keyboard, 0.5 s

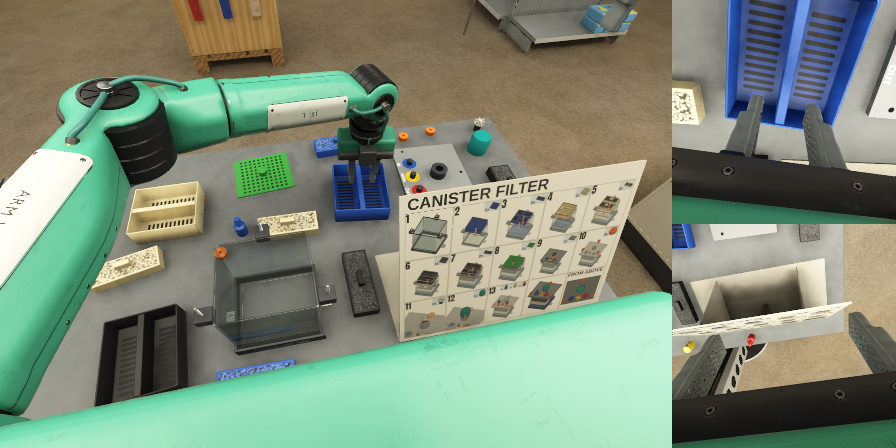R 381 169 413, 0 100 0, 98 0 19, 110. L 58 529 486, -1 100 -1, 100 1 5, 36. Base. Camera 634, 0 83 56, 100 0 0

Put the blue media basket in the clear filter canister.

L> d2 f51 w25
